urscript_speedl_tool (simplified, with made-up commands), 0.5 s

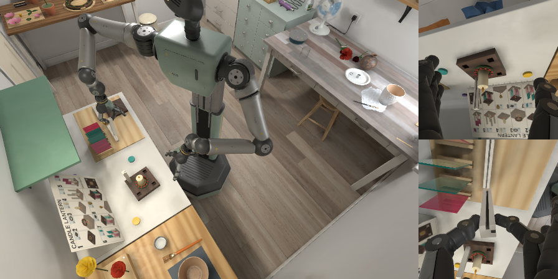R -552 1091 817, -3 99 -10, 68 9 72, 13, tips 0 -17 144, 23 88 140, 0 14 145, -23 84 142. L -164 1136 544, -48 86 -15, 24 -4 -97, 126, tips 0 76 145, 23 -74 147, 0 -74 147, -23 -74 147. Base. Camera 2105, 3 84 53, 100 -3 0

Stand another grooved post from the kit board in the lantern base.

right: speedl(in_tool([-0.274, -0.068, -0.072, 0.15, -0.25, 0.09]), a=5)
right: rq_move(255)
right: set_thumb([0.000, 0.000, 0.000])
right: set_index([0.000, 0.007, -0.004])
right: set_middle([0.000, 0.000, 0.000])
right: set_ring([0.000, -0.002, 0.001])
left: speedl(in_tool([0.000, 0.000, 0.000, 0.00, 0.00, 0.00]), a=5)
left: rq_move(0)
left: set_thumb([0.000, 0.000, 0.000])
left: set_index([0.000, 0.000, 0.000])
left: set_middle([0.000, 0.000, 0.000])
left: set_ring([0.000, 0.000, 0.000])
set_base([0.000, 0.000, 0.000])
